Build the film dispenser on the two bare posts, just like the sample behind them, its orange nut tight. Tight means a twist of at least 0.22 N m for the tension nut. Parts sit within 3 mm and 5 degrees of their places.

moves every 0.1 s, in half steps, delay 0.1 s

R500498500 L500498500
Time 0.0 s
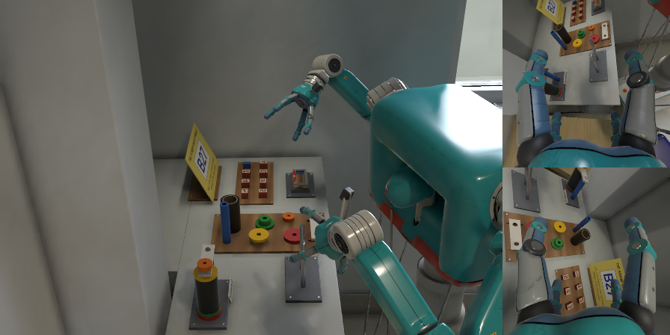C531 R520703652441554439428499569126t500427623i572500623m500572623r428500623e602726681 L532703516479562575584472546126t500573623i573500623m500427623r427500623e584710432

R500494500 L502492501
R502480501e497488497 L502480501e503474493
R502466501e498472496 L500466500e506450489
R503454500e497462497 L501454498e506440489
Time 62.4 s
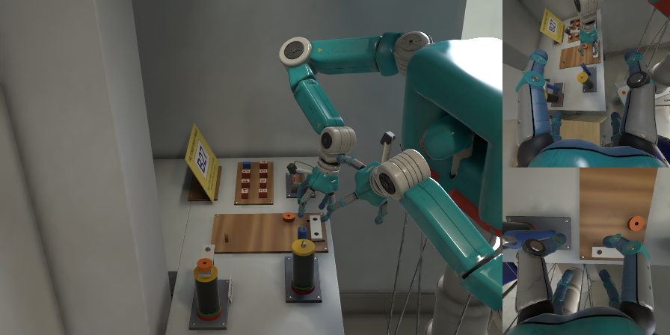C531 R532742599474596498569520570070t500456624i539500623m500539623r461500623e531660663 L551677523479562575584472546126t500573623i573500623m500427623r427500623e605677435

R514568563500500472500t500504499i489500498m500489498r511500498
R513562554499502473500t500502500i498500500m500498500r502500500
R511546540500502482500t500506499i495500499m500495499r505500499
R508528525500500490500t500502501i505500501m500505501r495500501
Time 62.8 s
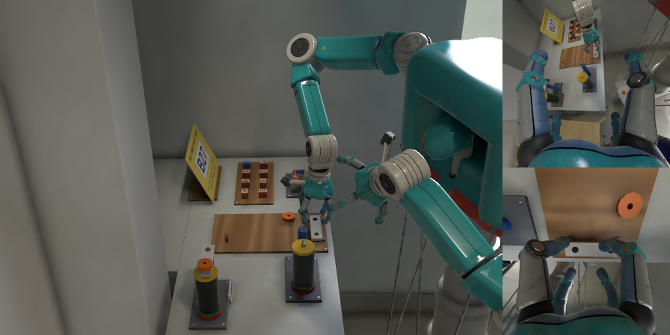C531 R535757613494600498572506569058t500461623i532500622m500532622r468500622e536661672 L551677523479562575584472546126t500573623i573500623m500427623r427500623e605677435

R504512511499500494500t500501500
R502502504500500497500
hold
hold
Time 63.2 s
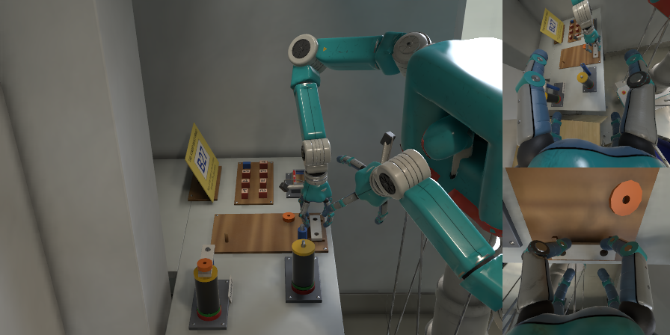C531 R536761616500600498572502569060t500463623i536500623m500536623r464500623e537661673 L551677523479562575584472546126t500573623i573500623m500427623r427500623e605677435

hold
R498506493500502500500
R495518491
R495522493499502502500
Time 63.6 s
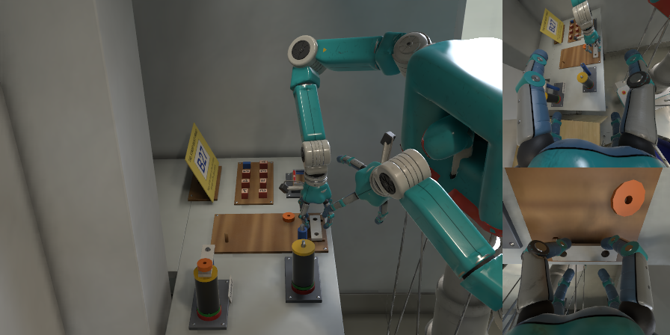C531 R536762615500600498573502568060t500463623i537500623m500537623r463500623e537662672 L551677523479562575584472546126t500573623i573500623m500427623r427500623e605677435

R500518497
R502510501
R502502501500500500500
hold
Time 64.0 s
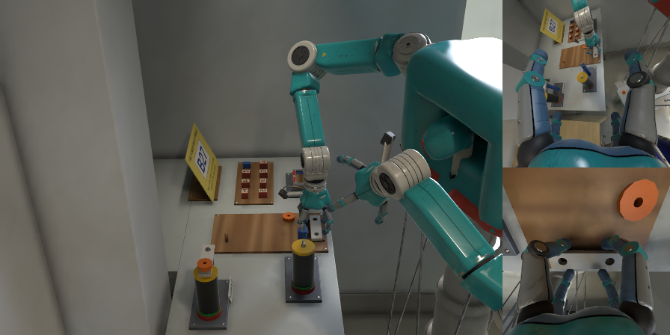C531 R535766615499600497573502568060t500463623i537500623m500537623r463500623e536665671 L551677523479562575584472546126t500573623i573500623m500427623r427500623e605677435

Rt500504500i496500500m500496500r505500500
Rt500512500i488500500m500488500r512500500
Ri488500500m500488500r512500500
Rt500512500i488500500m500488500r512500500
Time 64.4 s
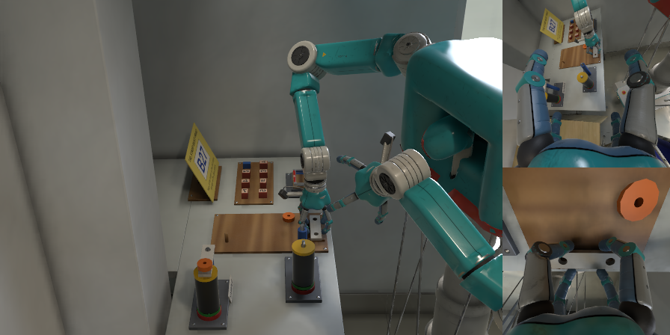C531 R535766615500600497573502568047t500470623i530500624m500530623r470500624e536665671 L551677523479562575584472546126t500573623i573500623m500427623r427500623e605677435

Rt500502499i496500498m500496498r505500498
Rt500506497i490500495m500489495r511500495
Rt500510495i484500492m500483492r517500492
Rm500485494
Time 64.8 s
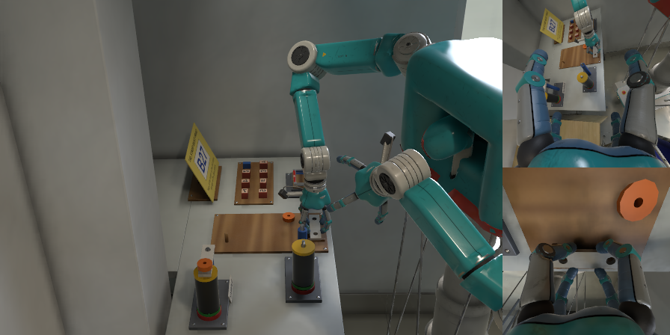C531 R535766615499600497573502568042t500472623i528500623m500527623r473500623e536665671 L551677523479562575584472546126t500573623i573500623m500427623r427500623e605677435

Ri485500494r515500494
hold
Ri486500495
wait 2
R501472493
R500446484
R498428468
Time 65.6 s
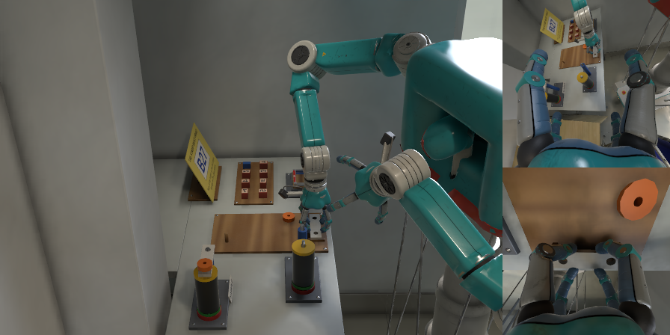C531 R535764614500600497573502568041t500473623i527500622m500527623r473500623e536664671 L551677523479562575584472546126t500573623i573500623m500427623r427500623e605677435

R498420449503500500500
R495416439
R496418435503498500500
R497422431
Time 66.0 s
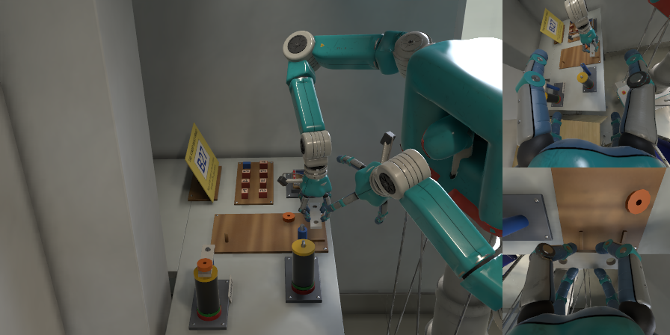C531 R534747604500600498573502568041t500473623i527500622m500527623r473500623e532657667 L551677523479562575584472546126t500573623i573500623m500427623r427500623e605677435

R496430422503498500500
R494442415
R495454408
R494474405502498501500
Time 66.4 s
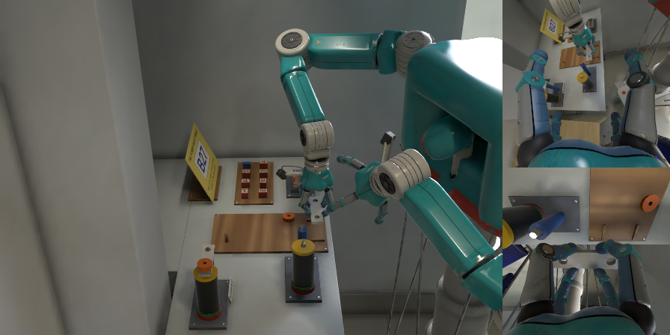C531 R534732586500600499573501569041t500473623i527500622m500527623r473500623e525652653 L551677523479562575584472546126t500573623i573500623m500427623r427500623e605677435

R495490408
R497498431
R498502458
R500500482
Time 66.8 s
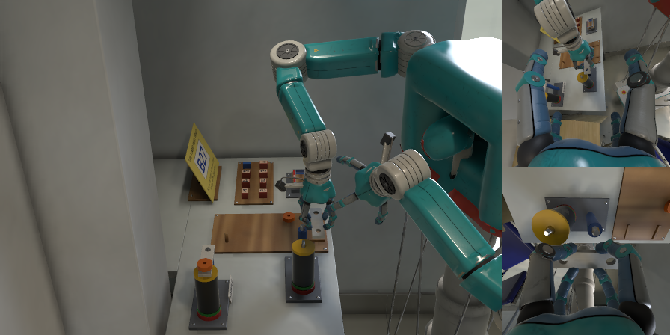C531 R533729568500600500572500569041t500473623i527500622m500527623r473500623e521653635 L551677523479562575584472546126t500573623i573500623m500427623r427500623e605677435

hold
hold
hold
hold
hold
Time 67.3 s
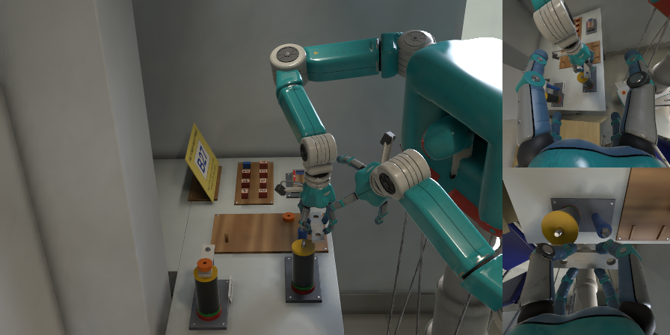C531 R532730565500600500572500569041t500473623i527500622m500527623r473500623e521654633 L551677523479562575584472546126t500573623i573500623m500427623r427500623e605677435

hold
R484498497
R467498494500498500500t500510496i486499495r515499494
R462500493i486499495r515499494
R467504494500498500500i486499495r515499494
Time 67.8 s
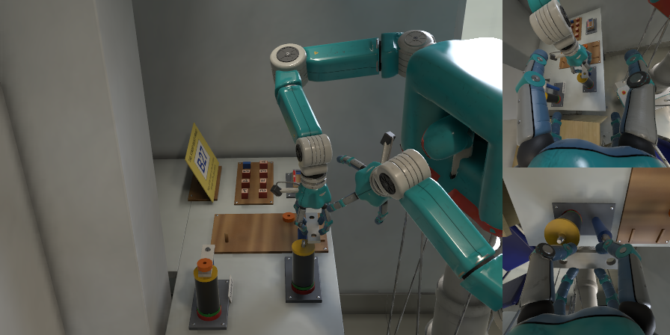C531 R529730565500600500572500570041t500473623i527500622m500527623r473500623e521654633 L551677523479562575584472546126t500573623i573500623m500427623r427500623e605677435

R483510496i486499495r515499494
R496516499i486499495r515499494
R502520501i486499495r515499494e501510496
R502518501i486499495r515499494e500504497
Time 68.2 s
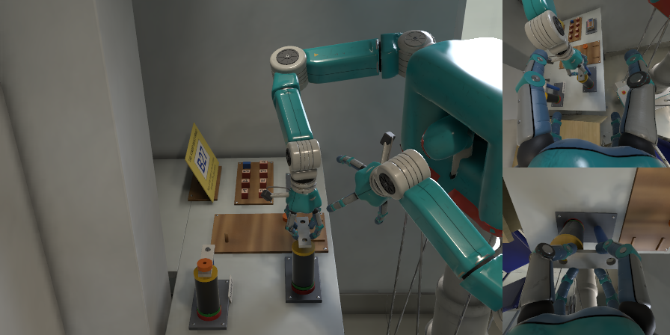C531 R524732564500600500571500570041t500473622i527500622m500527623r473500623e521655632 L551677523479562575584472546126t500573623i573500623m500427623r427500623e605677435

R503510500i486498495r515498494
Ri486498495r515498494
Ri486498495r514498495
Ri486498495r514498495
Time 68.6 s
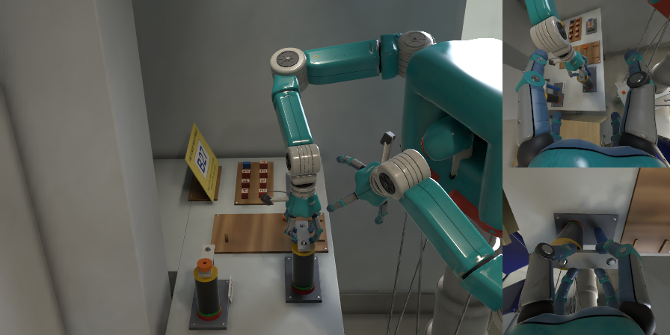C531 R524735564500600500571501570041t500473622i527500622m500527623r473500622e521656631 L551677523479562575584472546126t500573623i573500623m500427623r427500623e605677435

Ri486498495r514498495
Ri486498495r514498495
Ri486498495r514498495
Ri486498495r514498495
Rt500507497i489499496m500489496r511499496
Rt500503499i496500499m500496499r504500499
R503498500t500499500i501500500m500501500r499500500
Rt500498500i502500500m500502500r498500500
R503496500t500497500i503500500m500503500r497500500
Rt500496500i504500500m500504500r496500500
